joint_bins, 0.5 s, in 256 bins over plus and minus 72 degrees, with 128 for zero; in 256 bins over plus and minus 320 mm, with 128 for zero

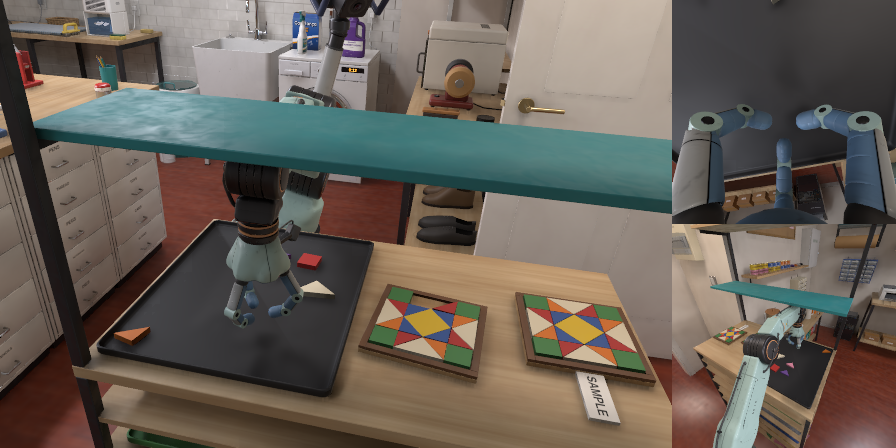R joints 87 42 50 12 87 -39, 68 -625 37, -3 0 -100, 65 -76 -2, 31, tips 0 -23 133, 20 12 132, -20 12 132. Torso joints 50. Base. Camera 304 -1233 547, -16 87 -47, 98 21 4

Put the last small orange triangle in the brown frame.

146 155 84 128 146 110 56 128 128 128 128 128 128 128 128 128 128 128 128 128
